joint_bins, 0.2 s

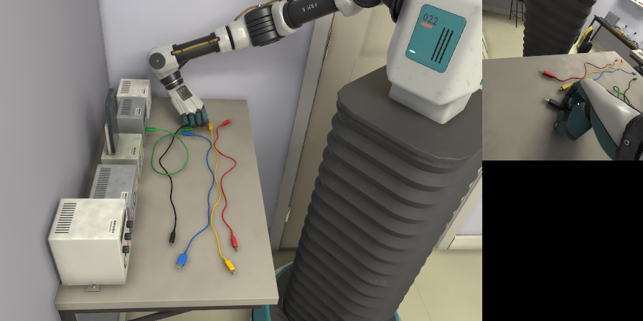R joints 3 54 54 85 -101 -118, 193 -558 -5, -20 0 -98, 0 100 0, 9, tips 18 31 106, 18 64 108, 6 44 74, -10 40 66, -21 39 60. Torso joints 457. Base. Camera 877 292 786, -55 -52 -65, -73 67 9

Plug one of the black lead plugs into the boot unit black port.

129 127 126 127 128 126 23 128 128 128 128 128 128 128 128 128 128 128 128 128 128 128 128 128 128 128
